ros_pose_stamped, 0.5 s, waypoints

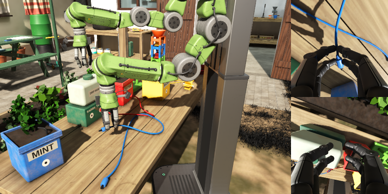R 577 -128 250, -6 1 -100, -17 -99 0, 26, tips 18 -21 147, 18 21 146, -18 22 146, -18 -22 146. L 431 233 81, -1 0 -100, -26 97 1, 0, tips 19 1 145, 18 -15 146, -18 -14 146, -18 13 146. Base. Camera 349 1048 542, -7 -92 -38, -100 8 -1
right_pose: {position: {x: 0.5765, y: -0.1279, z: 0.2495}, orientation: {x: -0.996, y: 0.084, z: 0.029, w: 0.002}}
right_gripper: {position: 0.0262}
right_thumb: {thumb_x: 0.0184, thumb_y: -0.0213, thumb_z: 0.1469}
right_index: {index_x: 0.0184, index_y: 0.0209, index_z: 0.1464}
right_middle: {middle_x: -0.0184, middle_y: 0.0219, middle_z: 0.1464}
right_ring: {ring_x: -0.0184, ring_y: -0.0218, ring_z: 0.1464}
left_pose: {position: {x: 0.4308, y: 0.2329, z: 0.0810}, orientation: {x: 0.129, y: -0.992, z: -0.003, w: 0.006}}
left_gripper: {position: 0.0000}
left_thumb: {thumb_x: 0.0185, thumb_y: 0.0007, thumb_z: 0.1451}
left_index: {index_x: 0.0184, index_y: -0.0146, index_z: 0.1460}
left_middle: {middle_x: -0.0184, middle_y: -0.0139, middle_z: 0.1465}
left_ring: {ring_x: -0.0184, ring_y: 0.0130, ring_z: 0.1459}
base: {forward: 0.0000, left: 0.0000, turn_left: 0.000}

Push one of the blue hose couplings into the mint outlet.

right_pose: {position: {x: 0.5976, y: -0.1388, z: 0.1663}, orientation: {x: -0.974, y: 0.223, z: 0.026, w: 0.006}}
right_gripper: {position: 0.0264}
right_thumb: {thumb_x: 0.0184, thumb_y: -0.0212, thumb_z: 0.1469}
right_index: {index_x: 0.0184, index_y: 0.0212, index_z: 0.1464}
right_middle: {middle_x: -0.0184, middle_y: 0.0215, middle_z: 0.1462}
right_ring: {ring_x: -0.0184, ring_y: -0.0224, ring_z: 0.1463}
left_pose: {position: {x: 0.4238, y: 0.1078, z: 0.0857}, orientation: {x: -0.197, y: -0.980, z: -0.001, w: 0.008}}
left_thumb: {thumb_x: 0.0182, thumb_y: -0.0230, thumb_z: 0.1295}
left_index: {index_x: 0.0184, index_y: 0.0211, index_z: 0.1248}
left_middle: {middle_x: -0.0184, middle_y: 0.0249, middle_z: 0.1229}
left_ring: {ring_x: -0.0184, ring_y: -0.0234, ring_z: 0.1229}
base: {forward: 0.0001, left: 0.0001, turn_left: 0.000}
